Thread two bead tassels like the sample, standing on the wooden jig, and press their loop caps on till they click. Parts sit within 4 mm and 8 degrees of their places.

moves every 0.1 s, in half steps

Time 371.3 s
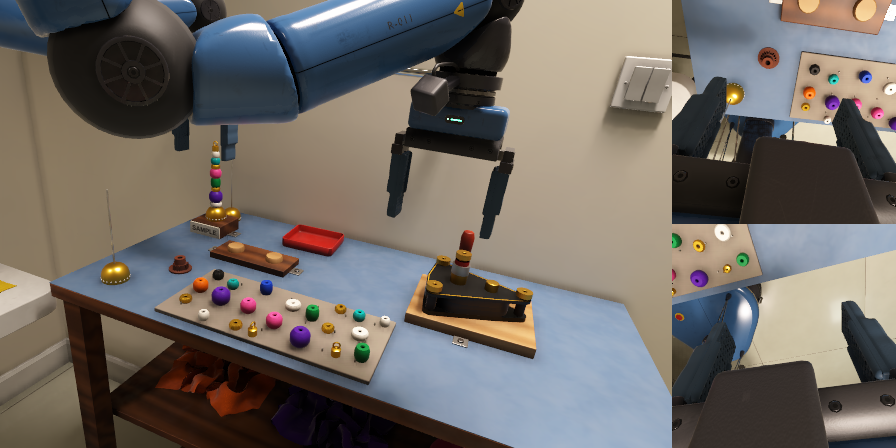C521 R531541360500600500591500458094e462505327 L444545437500600500591500458094e379494390

L500500500500500500460
L501498504502502499460
L503492510506506498460
L504486522511512495500
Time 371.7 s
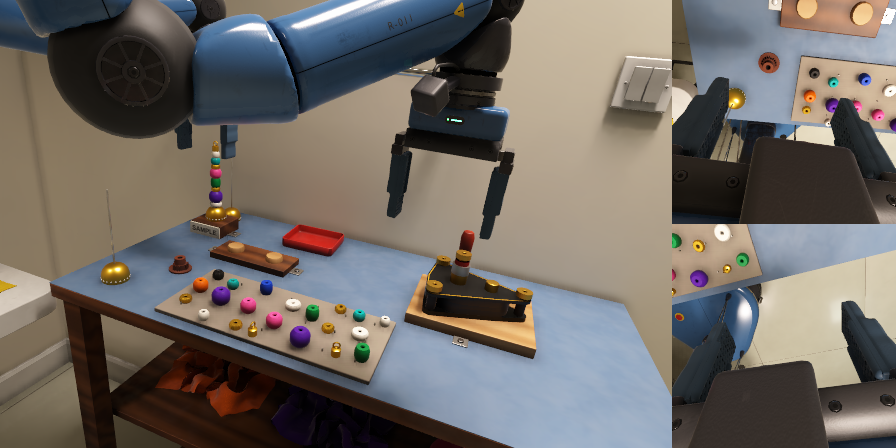C521 R531541360500600500591500458094e462505327 L444544439502600503589500455083e379494390

L506480535516520491460
L505476544519524489460
L503474545521526487465
L500474547519528486500
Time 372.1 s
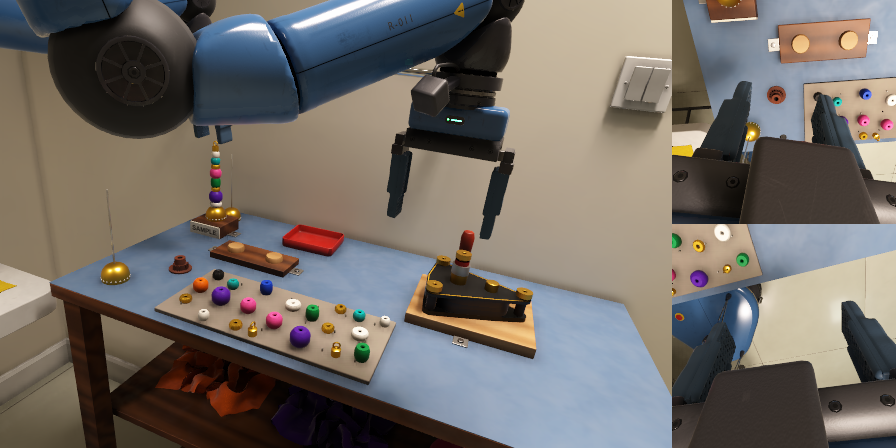C521 R531541360500600500591500458094e462505327 L445539448512598516579500439054e377496390

L497476547520528483500
L493476545520526483500
L490476544517526483500
L486480545516528481500
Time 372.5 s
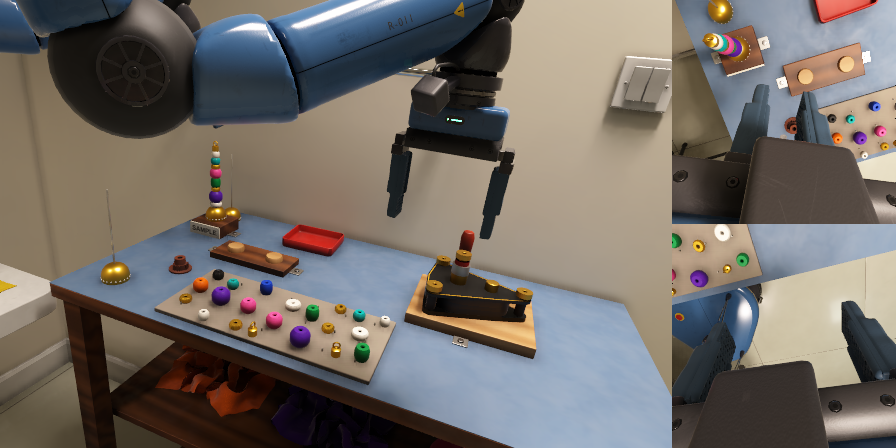C521 R531541360500600500591500458094e462505327 L443534459530592525564500424026e371498390

L484480546517528480500
L480482547515528479500
L475482548514526478500
L472484550512526476500
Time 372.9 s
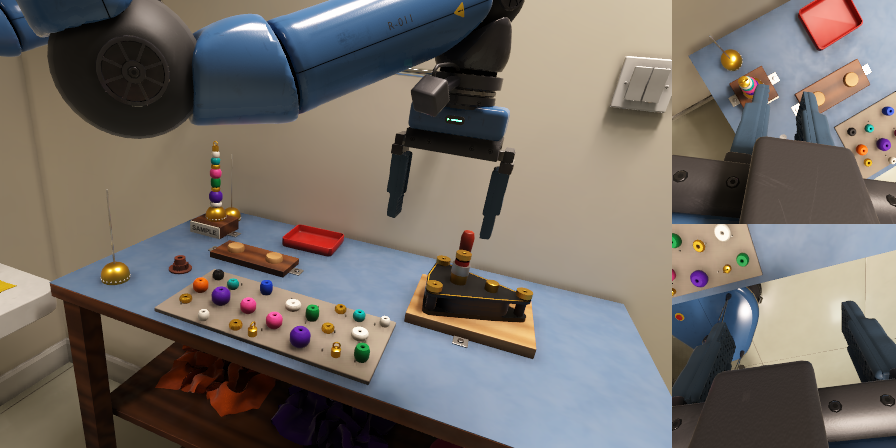C521 R531541360500600500591500458094e462505327 L438530469549583526547500412026e364500391

L470486551511528477500
L468488555511528477500
L465488558508528477500
L462492560507528475500
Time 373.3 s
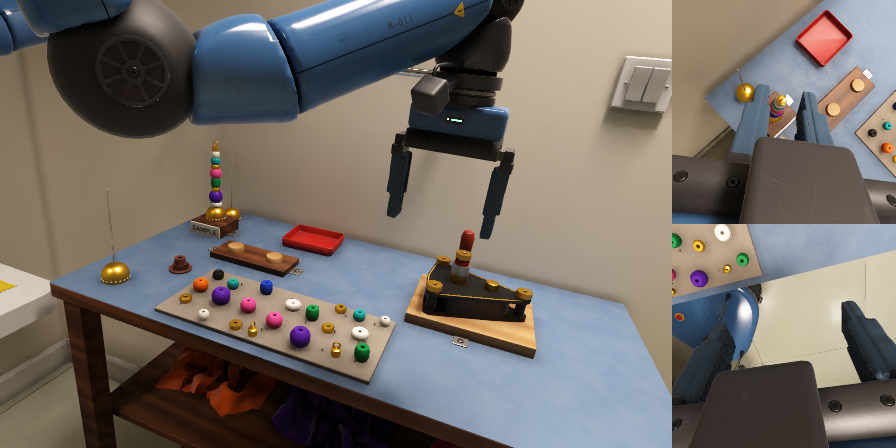C521 R531541360500600500591500458094e462505327 L431527482568571519527499404026e358499398

L460492564507528475500
L460494564505526476500
L462494563504524478500
L468494551503520480500
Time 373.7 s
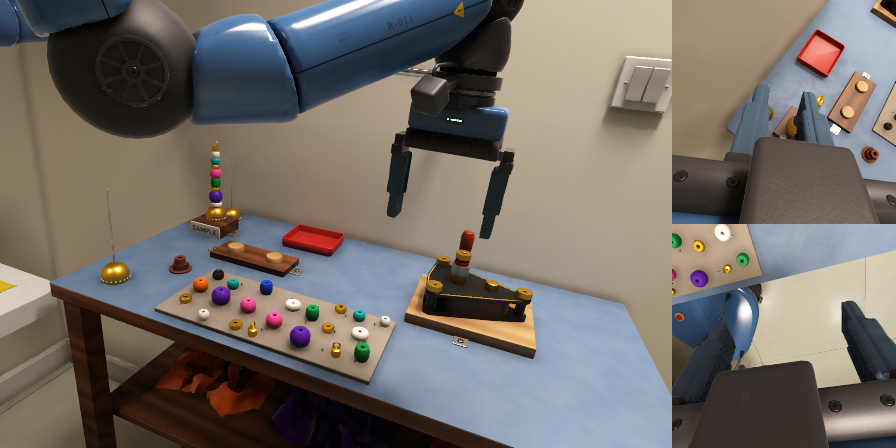C521 R531541360500600500591500458094e462505327 L422526496582556506508500400026e354491413

L478496534502514489500
L489498518501508494500
L496498505
hold
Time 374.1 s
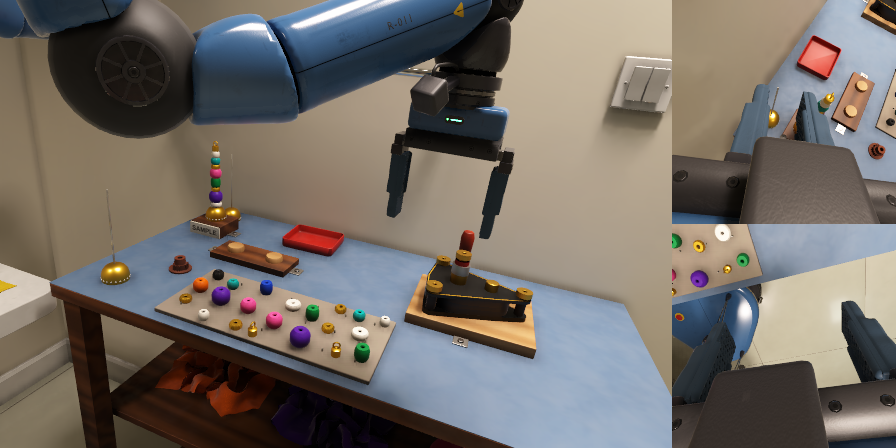C521 R531541360500600500591500458094e462505327 L420526499585553502503500400026e353485421

hold
hold
R500502500 L500504500
R500512500e500514500 L500514500e500516497
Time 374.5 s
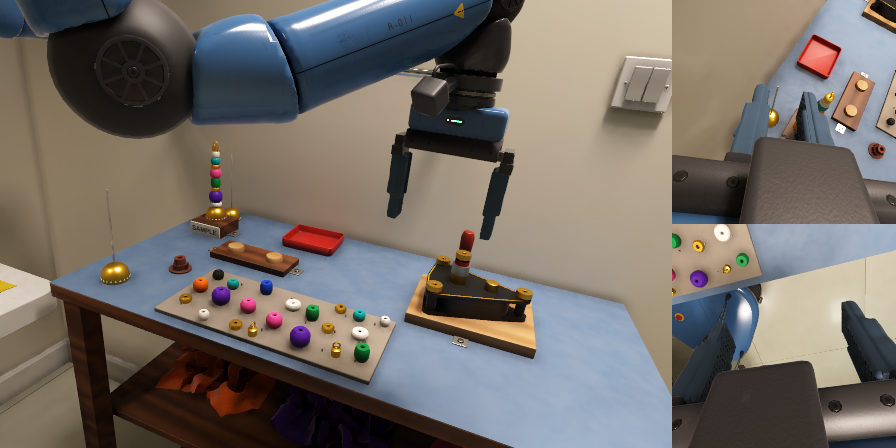C521 R531541360500600500591500458094e462505327 L420526499585553502503500400026e353485420

R500526500e500530500 L500526500e500532497
R500538500e500540500 L500538500e499542498
R500548500e497542500 L500548500e500542500
R500554500e496542498 L500554500e500542500
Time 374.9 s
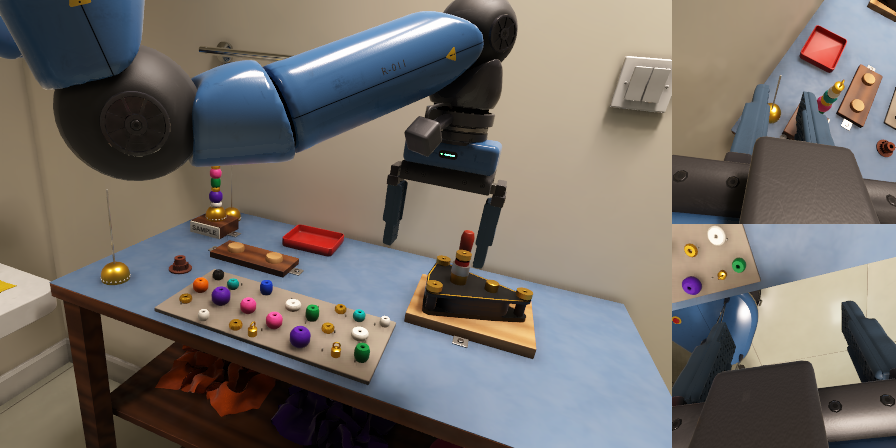C521 R531551360500600500591500458094e462513327 L420536499585553502503500400026e353493420

R500546500e497542500 L500546500e500542500
R500542500e499542498 L500542500e500542500
R499540498e500542500 L500540500e500542500
R499538498e500542500 L500538500e499542498
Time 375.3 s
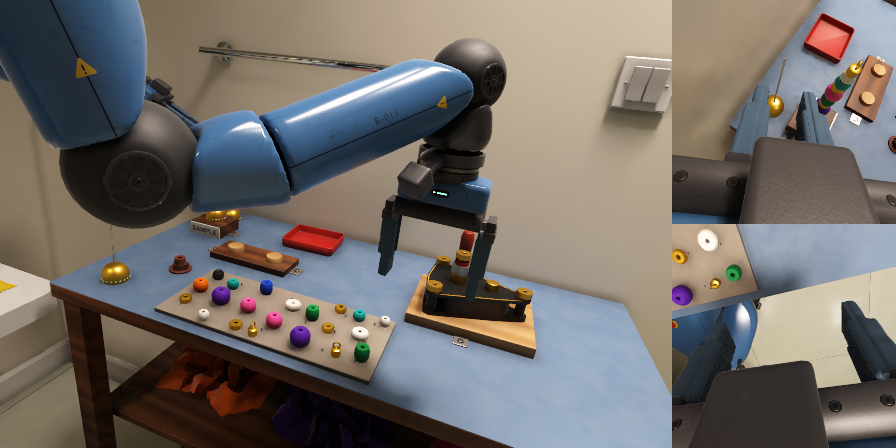C521 R531561360500600500591500458094e462522327 L420546499585553502503500400026e353503421

R500540500e500542500 L500540500e499542498
R500542500e500542500 L499542498e499542498
R500540500e500540500 L500540500e499542498
R500538500e500540500 L500538500e499542498
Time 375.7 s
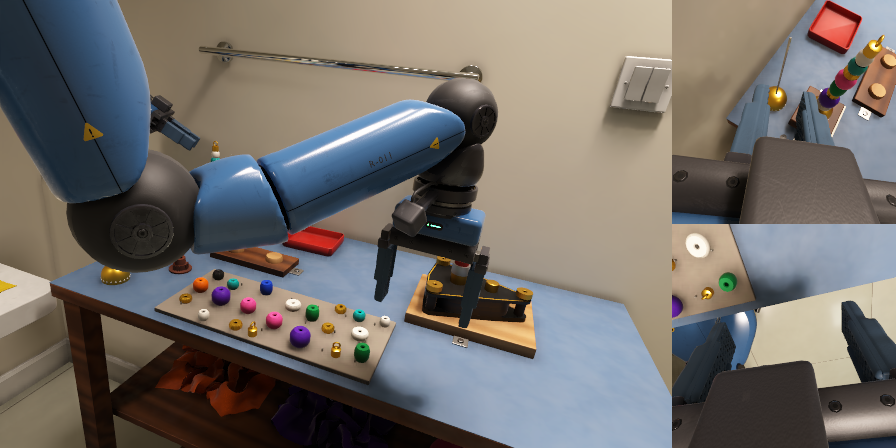C521 R531570360500600500591500458094e462532327 L420555499585553502503500400026e353512420

R500536500e500540500 L500536500e499542498
R500530500e501540502 L500530500e499542498
R500518500e503530500 L500518500e499532498
hold
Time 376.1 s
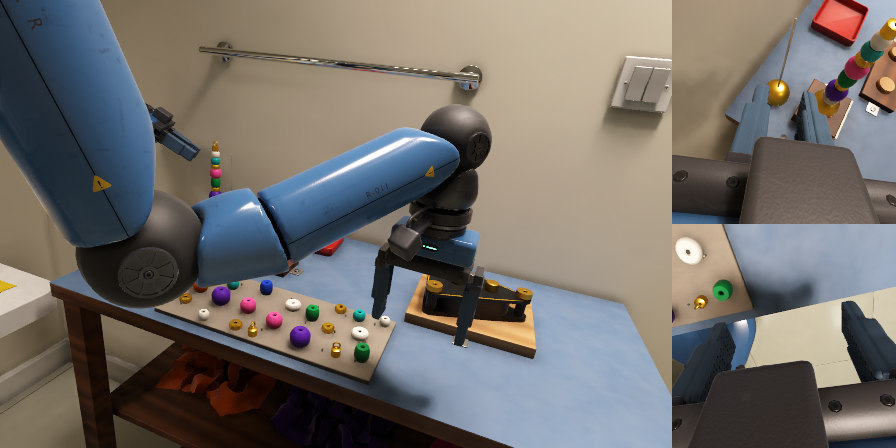C521 R531576360500600500591500458094e462540327 L420561499585553502503500400026e353521420

L499500498
hold
hold
hold
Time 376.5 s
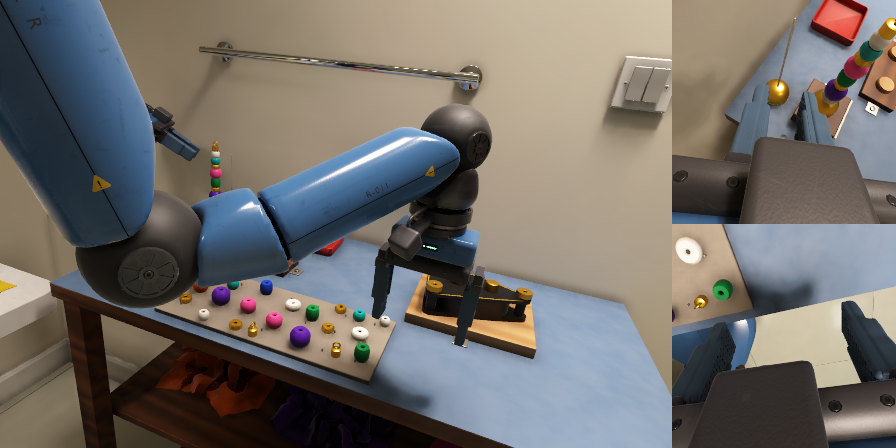C521 R531576360500600500591500458094e462540327 L420561499585553502503500400026e353521420

L516502501
L533500501
L553498501
L570498501
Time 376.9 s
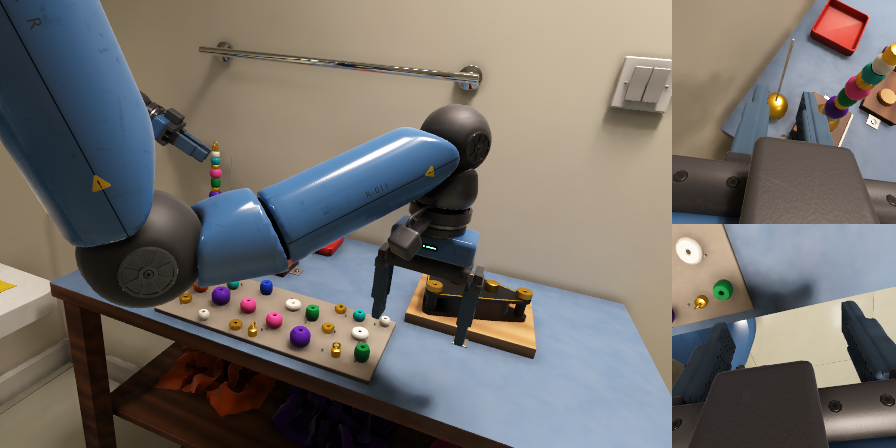C521 R531576360500600500591500458094e462540328 L429561500585553502503500400026e356519422

L577500501
L573500501
L557498500
L540498501
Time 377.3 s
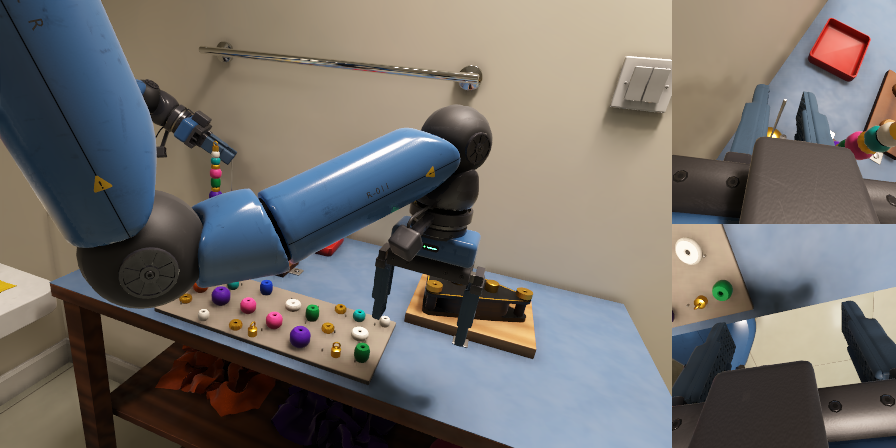C521 R532576360500600500591500458094e462540327 L444561500585553502503500400026e364512425

L520500500
L507498500
L502500499
hold
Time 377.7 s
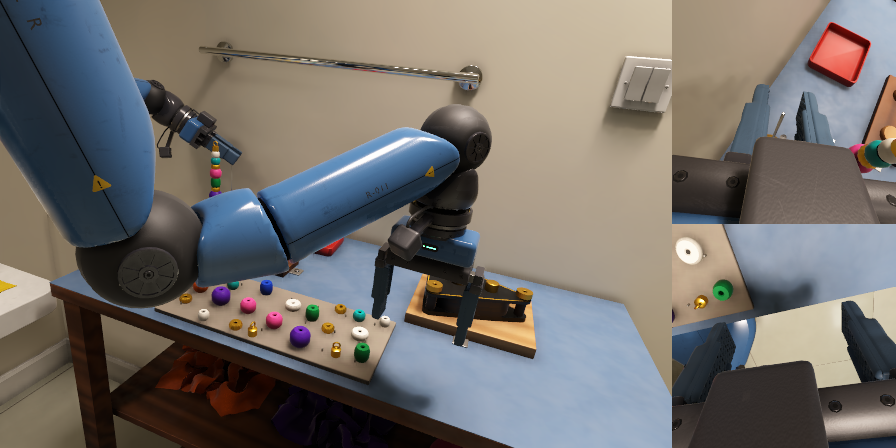C521 R531576360500600500591500458094e462540327 L445561500585553502503500400026e366510426

hold
L500500500500500500474
hold
hold
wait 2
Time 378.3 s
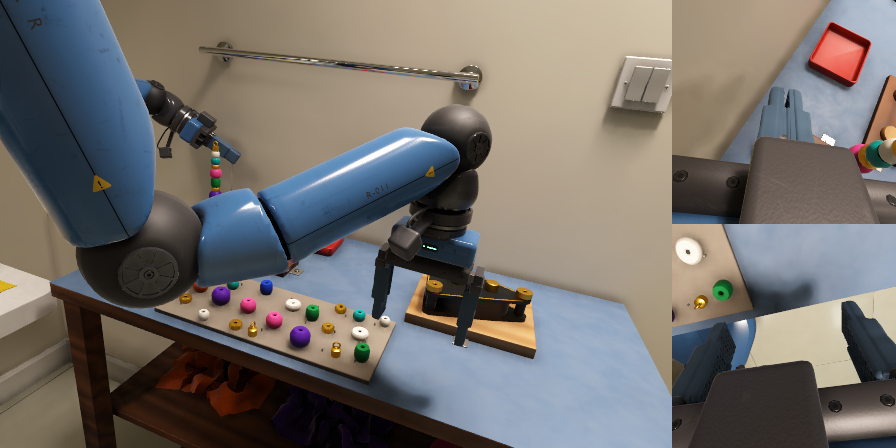C521 R531576360500600500591500458094e462540327 L445561500585553502503500400002e366510427

hold
hold
hold
L500486500
L497472500
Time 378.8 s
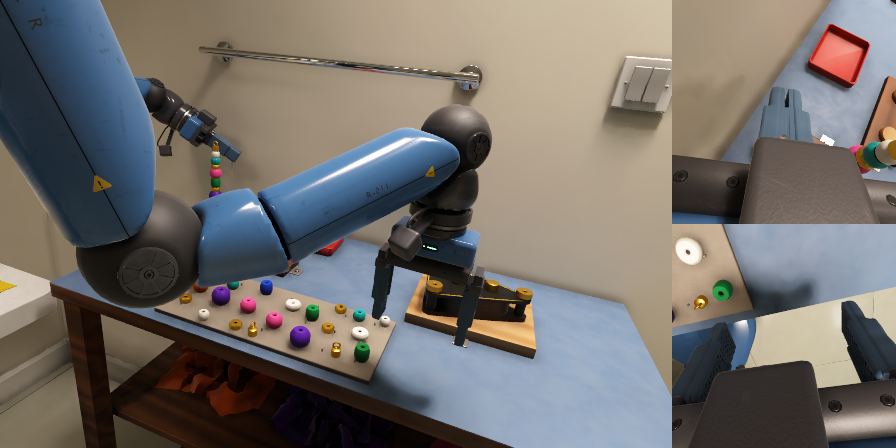C521 R531576360500600500591500458094e462540327 L445559500585553502503500400002e366510426

L486456501500498500500
L468448501
L442456498500494500500
L418470493500490500500
